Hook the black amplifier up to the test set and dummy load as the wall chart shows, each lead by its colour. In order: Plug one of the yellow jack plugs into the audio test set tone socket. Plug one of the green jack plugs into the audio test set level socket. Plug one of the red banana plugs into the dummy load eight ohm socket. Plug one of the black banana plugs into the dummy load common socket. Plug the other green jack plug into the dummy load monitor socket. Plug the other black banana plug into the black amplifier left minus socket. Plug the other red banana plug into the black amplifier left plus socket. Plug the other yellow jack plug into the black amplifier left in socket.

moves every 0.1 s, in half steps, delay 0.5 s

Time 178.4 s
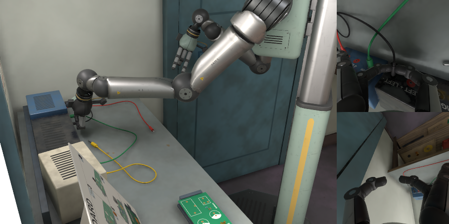C527 R514626630460591507494505400024t500478629i523603629m500520631r477602629e609625627 L411659545463591520536534413003t500513628i523401633m500492630r477403634e519607510

L489490489522498520500r500492493
L488488488533502510500r500493494
L488490488535502509500
L489490489529500513500
L491490492505498504500r500501501
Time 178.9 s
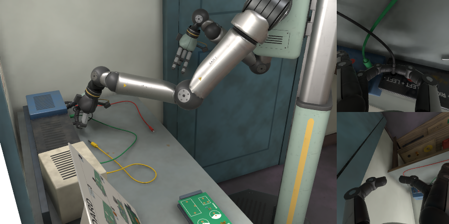C527 R514626630460591507494505400024t500478629i523603629m500520631r477602629e609625627 L410659544447585501537524410004t500513629i523401633m500492630r477404635e520609501

L489492491479498493500
L488492493468498489500
L490492493465500485500
L492492494467500486500
L490492493472498490500
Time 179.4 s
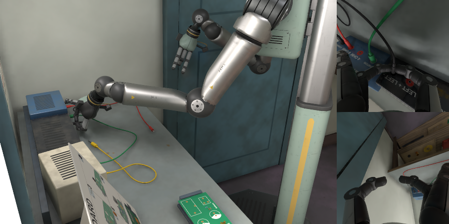C527 R514625629460591507494505400024t500478629i523603629m500520631r477602629e609625627 L410659544441578521533547418004t500513629i523401633m500492630r477397629e529615500

L491492492496498500500
L492490492519498510500
L492492492520498509500r500503503
L492492492r500506505
Lr500508507
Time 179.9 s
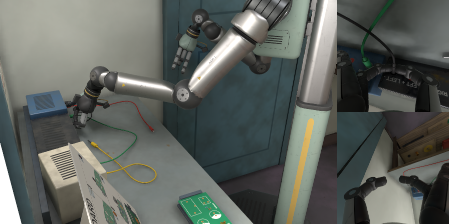C527 R514626629460591507494505400024t500478629i523603629m500520631r477602629e609625627 L409659544451587496537516408004t500513629i523401633m500492630r477397629e517606502

L492492492501498503500
hold
L501498498500500500500t500487492i500498498m500521485r500505504
L497496497500498500500t500495498i500499499m500508496r500501501
L494492493500496500500t500501500i500499500m500501500r500498499
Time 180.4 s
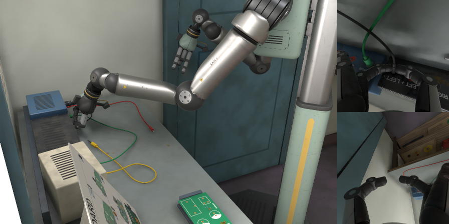C527 R514626629460591507494505400024t500478629i523603629m500520631r477602629e609625627 L409659544448585504535526410004t500514629i523401633m500492630r477399630e521609501

Li500499499m500499500r500498499
Lt500501500r500498498
Lt500501500i500499500m500499500r500498498
Lt500503500m500497500r500499500
Lt500508500i500499499m500492500
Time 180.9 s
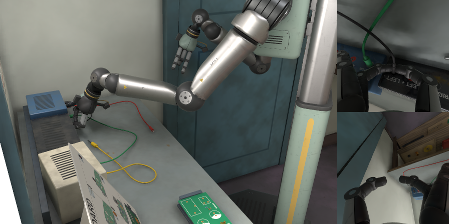C527 R514625629460591507494505400024t500478629i523603629m500520631r477602629e609625627 L409659544447585504535526410005t500514629i523402634m500491631r477401633e521609500

Li500498498m500489499r500497498
Lt500504500i500496497m500492500
Lt500500499m500497500r500494495
Lt500499500r500497497
Li500498498m500501500r500497497
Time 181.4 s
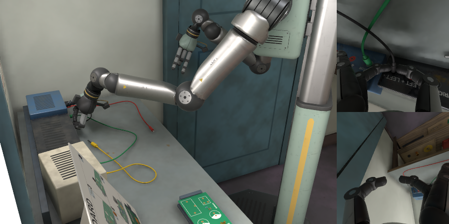C527 R514626629460591507494505400024t500478629i523603629m500520631r477602629e609625627 L409659543447585504534525409010t500516629i523401633m500489631r477400631e521609500

hold
L503496499i500499499r500501500
L504496500
L508494501r500501500
L515488500r500501500
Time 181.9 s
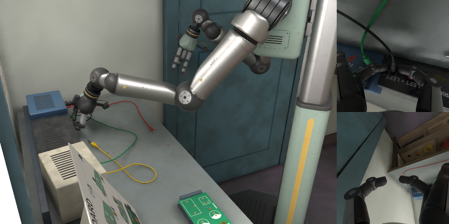C527 R514626629460591507494505400024t500478629i523603629m500520631r477602629e609625627 L409659543447585504534525410022t500521629i523399630m500481631r477397629e521609500

L523480501499496497500r500501500
L540466508493494495500r500497497
L555454515488492493500r500494494
L565454515491486492500r500493494
L573456513501480494500
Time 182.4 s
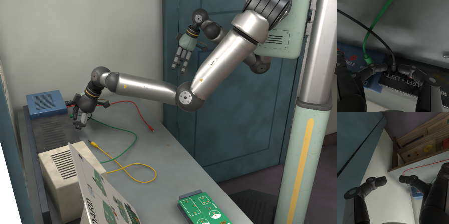C527 R514626629460591507494505400024t500478629i523603629m500520631r477602629e609625627 L410657543447585504535526410022t500521629i523398629m500481631r477402633e522610500

L573462512520476498500
L572468509537470500500
L572474505547466503500
L569478506549464501500
L570482504546462498500
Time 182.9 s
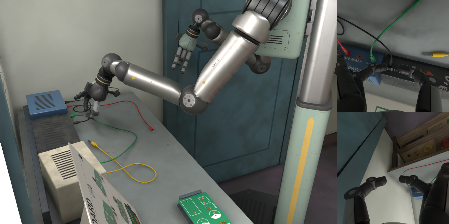C527 R514626629460591507494505400024t500478629i523603629m500520631r477602629e609625627 L425647546452587494546519413022t500521629i523398629m500481631r477400632e526613499

L574486505540460493500
L575494508535456489500
L576498511532454485500
L577504509529454482500
L577510509524454480500
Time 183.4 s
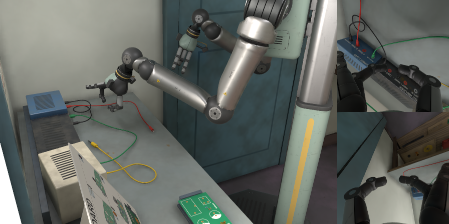C527 R514625629460591507494505400024t500478629i523603629m500520631r477602629e609625627 L444640549450585515568550447022t500521629i523398629m500481631r477399631e550624505

L577520509519454476500
L574528510516454472500
L569534512512456472500
L565540510508458471500
L548544510500466470500
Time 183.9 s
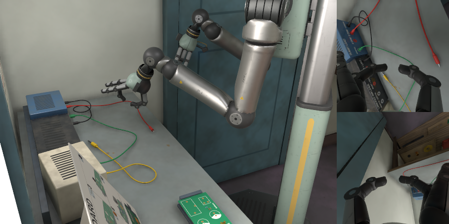C527 R514626629460591507494505400024t500478629i523603629m500520631r477602629e609625627 L465640551454587520588548497022t500521629i523398629m500481631r477399630e564626499

L528548512493474466500
L503550512486486466500
L493548512483496469500
L491534507486498477500
L494520504493500486500
